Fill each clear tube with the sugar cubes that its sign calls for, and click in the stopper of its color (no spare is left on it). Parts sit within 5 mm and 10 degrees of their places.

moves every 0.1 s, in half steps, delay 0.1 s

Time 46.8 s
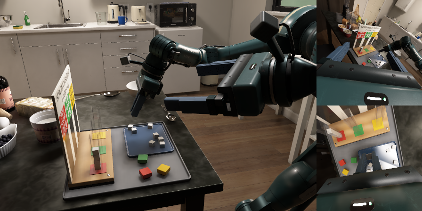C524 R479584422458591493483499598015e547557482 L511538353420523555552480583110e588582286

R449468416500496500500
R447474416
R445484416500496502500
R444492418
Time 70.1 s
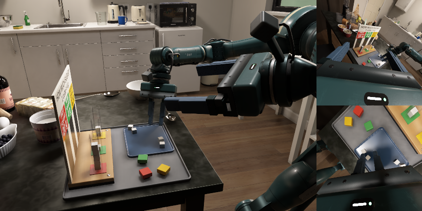C524 R498597426491591459403500522023e558554499 L511538353420523555552480583110e588582286

R518540484500472498500
R511530489500478500500
R505518492500488500500
R501510494
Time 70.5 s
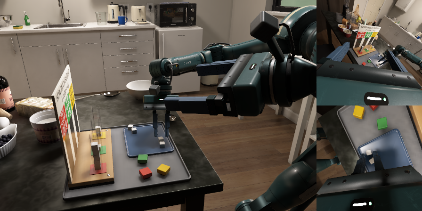C524 R503606422501591458400501499023e557558497 L511537353420523555552480583110e588582286

R500504498500500500500
hold
hold
hold
R501514494500498500500
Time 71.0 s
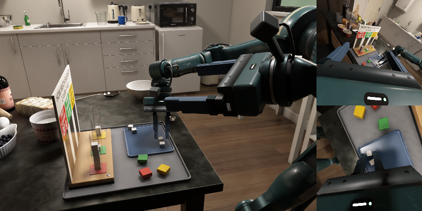C524 R503606422501591458400501499023e557558496 L511537353420523555552480583110e588582286

R501528490500496500500
R501528488
R501518492
R500508496
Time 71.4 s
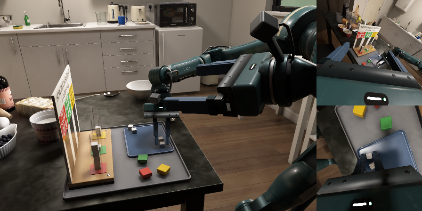C524 R503611420502591458400501497023e557560495 L511538353420523555552480583110e588582286

hold
R500500500
R500500500500500500490
hold
hold
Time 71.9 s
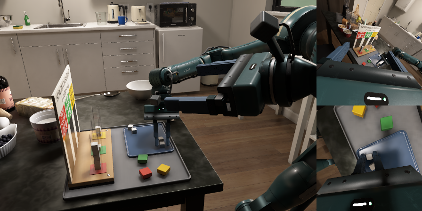C524 R503612419502591458400501497020e557561494 L511538353420523555552480583110e588582286

hold
R500496500
R498484500500502500500
R496468502500506500500
